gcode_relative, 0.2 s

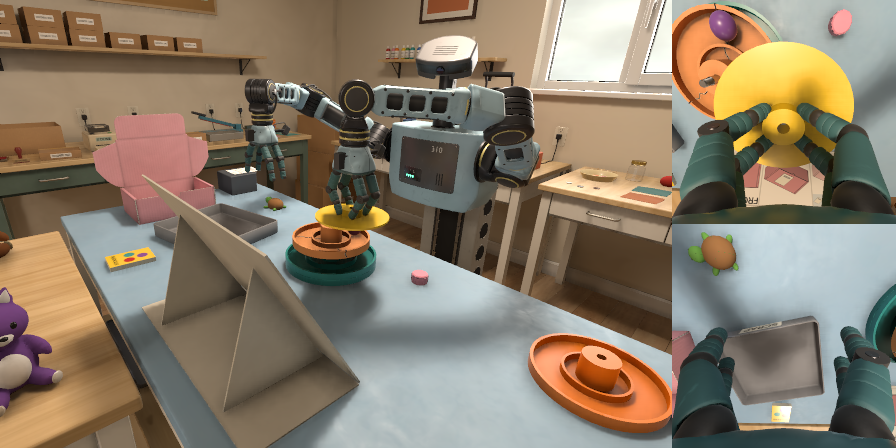R 482 -310 171, 0 0 -100, 0 100 0, 112, tips 19 -66 131, 19 66 131, -19 66 131, -19 -66 131. L 539 106 178, -1 0 -100, -2 100 0, 24, tips 19 20 131, 19 -20 131, -19 -18 130, -19 18 130. Base. Camera 1081 628 438, -64 -67 -37, -73 68 2

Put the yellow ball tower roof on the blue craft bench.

T2 G91 G1 X11.0 Y36.4 Z-26.6 A0.0 B0.0 C0.0 S9.7
